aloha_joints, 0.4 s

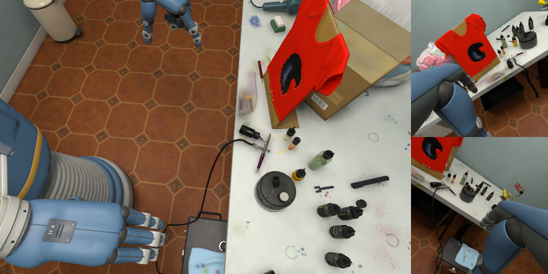R joints 156 -14 16 126 40 11 -20, 591 -100 179, 0 0 -100, 100 0 0, 154, tips 26 -17 196, 37 167 199, 7 168 200, -22 168 194. L joints 153 71 25 117 -103 -51 46, 624 481 208, 0 0 -100, -100 0 0, 102, tips 27 14 197, 26 -157 199, 11 -70 120, -19 -65 106. Torso joints 176. Camera 817 -107 748, -8 41 -91, 99 12 -3
[2.669, 1.237, 0.437, 2.049, -1.793, -0.883, 0.808, 0.66, 0.027, 0.014, 0.197, 0.026, -0.157, 0.199, 0.011, -0.070, 0.120, -0.019, -0.065, 0.106, 2.723, -0.251, 0.271, 2.201, 0.701, 0.184, -0.343, 1.00, 0.026, -0.017, 0.196, 0.037, 0.167, 0.199, 0.007, 0.168, 0.200, -0.022, 0.168, 0.194, 0.176]

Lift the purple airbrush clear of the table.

[2.485, 1.030, 0.515, 2.000, -1.809, -0.744, 0.972, 0.48, 0.027, -0.005, 0.198, 0.027, -0.135, 0.200, 0.010, -0.070, 0.120, -0.019, -0.065, 0.106, 2.723, -0.251, 0.271, 2.201, 0.700, 0.184, -0.343, 1.00, 0.026, -0.017, 0.196, 0.037, 0.167, 0.199, 0.007, 0.168, 0.200, -0.022, 0.168, 0.194, 0.177]
